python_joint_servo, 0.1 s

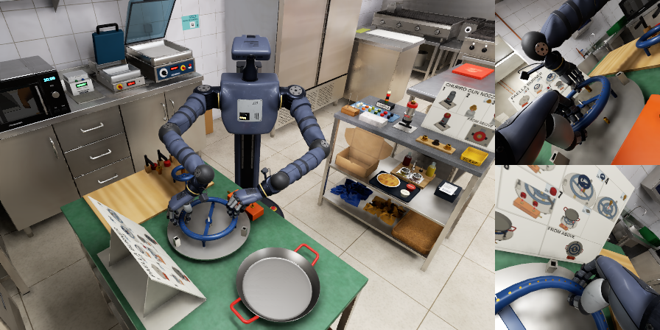R joints 84 26 -87 62 -131 100 -69, 684 -279 934, 5 1 -100, 23 -97 1, 19, tips 15 28 125, 21 62 125, 4 62 125, -13 60 122, -27 58 109. L joints 67 18 -69 67 107 -42 -52, 633 -77 937, 14 -42 -90, -20 87 -44, 20, tips 15 -27 124, 21 -62 126, 4 -62 125, -13 -64 121, -28 -57 110. Torso joints 675. Base. Camera 1535 -64 1819, -81 3 -59, 3 100 2
right.servo_j([1.458, 0.445, -1.513, 1.078, -2.285, 1.741, -1.200])
right.gripper.move(0.019)
right.move_thumb(0.015, 0.028, 0.125)
right.move_index(0.021, 0.062, 0.125)
right.move_middle(0.004, 0.062, 0.125)
right.move_ring(-0.013, 0.060, 0.122)
right.move_little(-0.027, 0.058, 0.109)
left.servo_j([1.172, 0.308, -1.212, 1.175, 1.876, -0.726, -0.899])
left.gripper.move(0.020)
left.move_thumb(0.015, -0.027, 0.124)
left.move_index(0.021, -0.062, 0.126)
left.move_middle(0.004, -0.062, 0.125)
left.move_ring(-0.013, -0.064, 0.121)
left.move_little(-0.028, -0.057, 0.110)
torso.move(0.675)
base.move(0.000, 0.000, 0.000)

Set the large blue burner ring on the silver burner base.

right.servo_j([1.457, 0.443, -1.514, 1.074, -2.285, 1.739, -1.199])
right.gripper.move(0.024)
right.move_thumb(0.015, 0.025, 0.125)
right.move_index(0.021, 0.066, 0.125)
right.move_middle(0.004, 0.065, 0.125)
right.move_ring(-0.013, 0.064, 0.122)
right.move_little(-0.027, 0.062, 0.109)
left.servo_j([1.171, 0.308, -1.212, 1.175, 1.876, -0.726, -0.899])
left.gripper.move(0.025)
left.move_thumb(0.015, -0.024, 0.124)
left.move_index(0.021, -0.065, 0.126)
left.move_middle(0.004, -0.065, 0.125)
left.move_ring(-0.013, -0.068, 0.121)
left.move_little(-0.028, -0.062, 0.110)
